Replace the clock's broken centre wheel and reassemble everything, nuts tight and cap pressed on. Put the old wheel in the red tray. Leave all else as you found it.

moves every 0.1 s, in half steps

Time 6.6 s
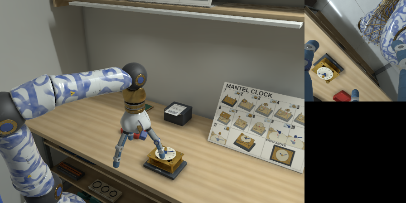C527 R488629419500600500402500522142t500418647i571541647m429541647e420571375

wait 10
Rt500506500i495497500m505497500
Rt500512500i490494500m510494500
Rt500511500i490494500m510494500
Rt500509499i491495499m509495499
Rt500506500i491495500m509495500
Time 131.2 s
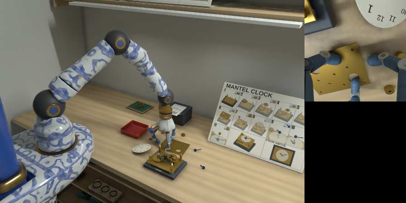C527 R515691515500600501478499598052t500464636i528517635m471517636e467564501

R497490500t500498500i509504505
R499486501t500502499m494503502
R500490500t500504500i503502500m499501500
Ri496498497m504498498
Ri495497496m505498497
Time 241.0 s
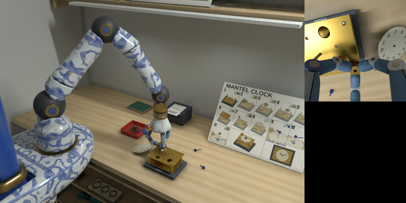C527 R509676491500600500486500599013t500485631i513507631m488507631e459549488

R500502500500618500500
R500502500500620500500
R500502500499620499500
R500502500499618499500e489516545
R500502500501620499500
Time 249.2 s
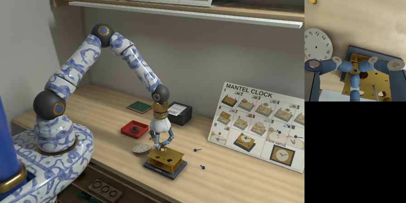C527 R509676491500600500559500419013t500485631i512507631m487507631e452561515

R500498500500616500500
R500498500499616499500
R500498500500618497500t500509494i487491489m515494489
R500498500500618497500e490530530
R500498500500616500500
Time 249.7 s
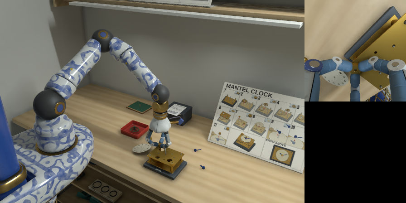C527 R509676491500600500455500410014t500485631i513507632m487507631e449569523

R500498500500618500500
R500498500500618500500e492532526
R500498500500616500500
R500498500499608499500t500508494i487492489m514494490
R500498500499570499500
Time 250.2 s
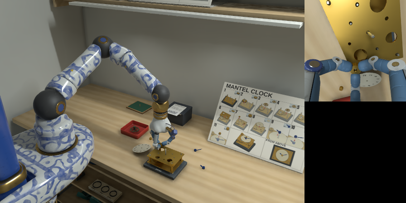C527 R509676491500600500400500497014t500485631i513507632m487508631e448576529

R500498500500524500500
Rt500507495i489493491m511495492
Rt500505497i491495494m509497494
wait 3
R500496500
hold
hold
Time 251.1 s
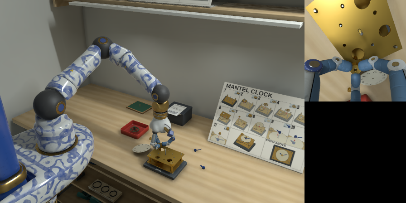C527 R509676491500600500400500507014t500485631i513507632m488508631e448577530

R500498500500498500500t500504498i493496495m507497496
R500498500500496500500t500501499i497498498m502499498
R500498500500492500500t500499500i501500500m499500500
R500498500500482500500t500499500i501501500m499501500
R500498500500444500500t500498500i501501500m499501500e501494496
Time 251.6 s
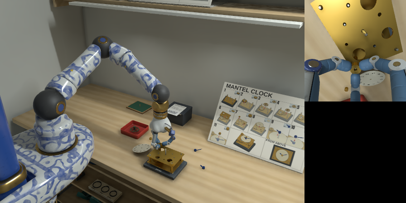C527 R509676491500600500400500499017t500484631i515508633m486508632e448576529

R499498499500404500500t500497500i502501500m498502500
R499500499499386501500
R500500500499382501500
R500500500500384500500t500499500i502501499m498500500e505472477
R500498500500384500500t500499501i501501500
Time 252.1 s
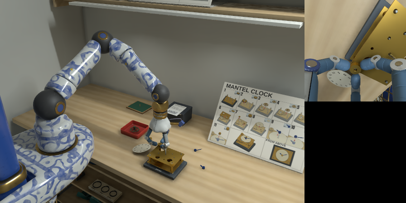C527 R509676491500600500456500410023t500481631i517509632m484510632e449569524

R500498500500384500500t500499501m498500501
R500500500500382500500t500499501e508472472
R501500499499382501500
R500500500499382501500
R500498500501384501500
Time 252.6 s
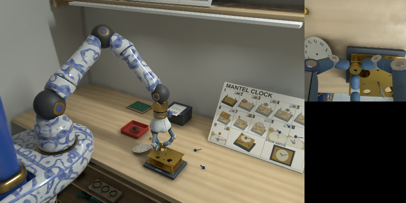C527 R509676491500600500560500420024t500480633i518510633m482510633e451562516

R500498500501386501500e510474465
R500498500500384500500
R500500500500382500500
R501500499499384501500
R500500500499384501500e508484466
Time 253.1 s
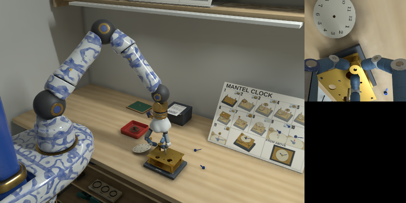C527 R509676491500600500600500506024t500480633i518510633m482510633e454555506

R500498500500384500500
R500498500500382500500
R500498500499384501500
R500500500499386501500e510490467
R500500500499384501500
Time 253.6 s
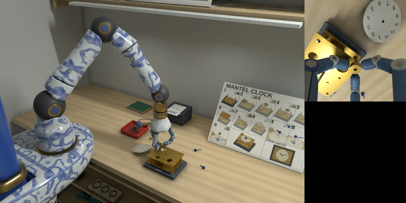C527 R509676491500600500531500595024t500480633i518510633m482510633e456551496

R500500500501384501500
R500500500501384501500
R500500500500384500500
R500498500500384500500e507494470
R500498500500392500500
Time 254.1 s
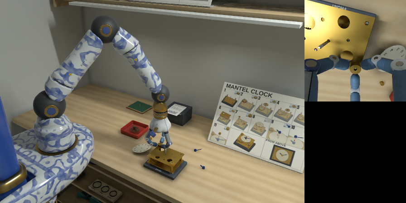C527 R509676491500600500430500571024t500480633i518510633m482510633e459548486

R500500500500434500500
R500500500500478500500
hold
R500500500500500500500
hold
Rt500503500i497499500m502499500
R500500500500502500500t500505500i495498500m504498500
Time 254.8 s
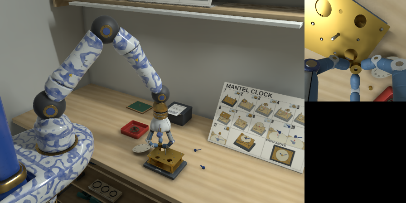C527 R509676491500600500417500556024t500480633i517510633m483510633e460548483

R500500500500506500500t500505500i495497500m504498500
R500500500500510500500t500500499i499499500m501500500
R500500500500518500500t500502498i496497496m504498497
R500500500500556500500t500505496i491495493m508495494
R500500500500596500500t500504497i492496494m507496495
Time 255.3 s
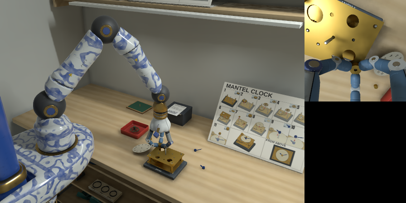C527 R509676491500600500425500567016t500484632i514508632m486508632e460548485

R500498500500612500500t500505497i491496494m507495495
R500498500500616500500t500506497i490495493m509495494
R500498500500618500500t500507496i488495492m510494493
R500498500500616500500t500508495i486494490m511493491e489510545
R500498500500616500500t500509494i484493489m512492490
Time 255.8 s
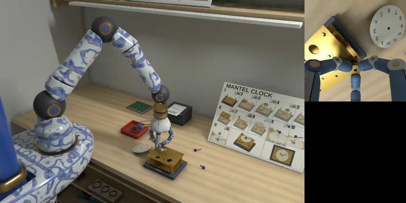C527 R509676491500600500532500595014t500486631i514506631m488508631e457550495

R501498501500616500500t500510493i484493488m513491489
R500498500500616500500
R500498500499616499500
R500498500499614499500t500509494i484494489m512491490
R500498500501616499500e488522541
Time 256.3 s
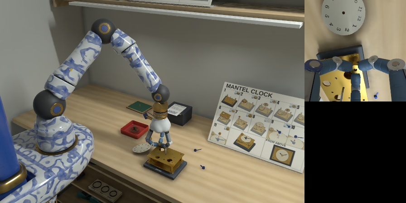C527 R509676491500600500599500516013t500486631i514506632m488508631e454554505

R500498500501616499500
R500498500499616499500
R500498500500616500500i485495490
R500498500500616500500t500508494m511492491
R500500500500616500500i486495490e490530538
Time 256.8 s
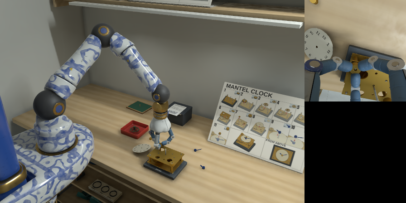C527 R509676491499600500559501419014t500485631i513506632m487508631e452561515

R500500500499616499500
R500498500499618499500m511493491
R500498500499618499500
R500498500501616499500e492530528
R500500500501616499500
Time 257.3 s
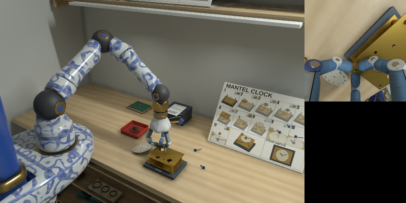C527 R509676491500600500456500410013t500486631i513507632m487508631e449569524

R500500500500618500500
R500498500500616500500
R500498500499616499500e493534524
R500498500499608499500
R500498500500568500500
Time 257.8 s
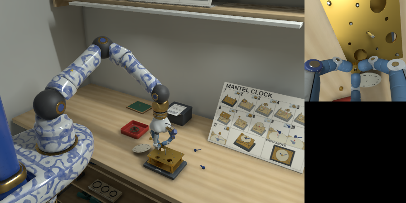C527 R509676491500600500400500496013t500486631i513507632m488508631e447577530

R500498500500526500500
Rt500506496i488497492m508493493
Rt500504497i490498494m506494495
Rt500503498i492499496m505495496
R500498500500498500500t500501499i498499499m502498499
